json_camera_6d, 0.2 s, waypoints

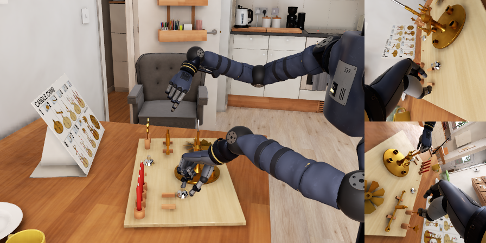R -30 -56 1318, -44 85 29, -10 27 -96, 19, tips 15 23 124, 16 70 125, 7 43 75, -10 40 66, -21 39 59. L 18 187 989, -43 89 13, 53 36 -77, 15, tips 15 -26 124, 15 -68 125, 6 -44 74, -10 -40 66, -21 -39 59. Base. Camera 592, 1 -94 -35
{"right": {"position": [-0.030, -0.056, 1.318], "rotation": [0.893, 0.449, 0.033, -0.101, 0.272, -0.957], "gripper": 0.019, "thumb": [0.015, 0.023, 0.124], "index": [0.016, 0.070, 0.125], "middle": [0.007, 0.043, 0.075], "ring": [-0.010, 0.040, 0.066], "little": [-0.021, 0.039, 0.059]}, "left": {"position": [0.018, 0.187, 0.989], "rotation": [0.732, 0.260, 0.630, 0.530, 0.364, -0.766], "gripper": 0.015, "thumb": [0.015, -0.026, 0.124], "index": [0.015, -0.068, 0.125], "middle": [0.006, -0.044, 0.074], "ring": [-0.010, -0.040, 0.066], "little": [-0.021, -0.039, 0.059]}, "base": [0.000, 0.000, 0.000]}

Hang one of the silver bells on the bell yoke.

{"right": {"position": [-0.031, -0.055, 1.318], "rotation": [0.893, 0.449, 0.033, -0.101, 0.272, -0.957], "gripper": 0.019, "thumb": [0.015, 0.023, 0.124], "index": [0.015, 0.071, 0.125], "middle": [0.006, 0.043, 0.075], "ring": [-0.010, 0.040, 0.065], "little": [-0.021, 0.039, 0.059]}, "left": {"position": [0.010, 0.165, 1.016], "rotation": [0.729, 0.256, 0.635, 0.539, 0.357, -0.763], "gripper": 0.014, "thumb": [0.015, -0.026, 0.125], "index": [0.016, -0.067, 0.126], "middle": [0.006, -0.044, 0.073], "ring": [-0.010, -0.040, 0.065], "little": [-0.021, -0.039, 0.059]}, "base": [0.000, 0.000, 0.000]}
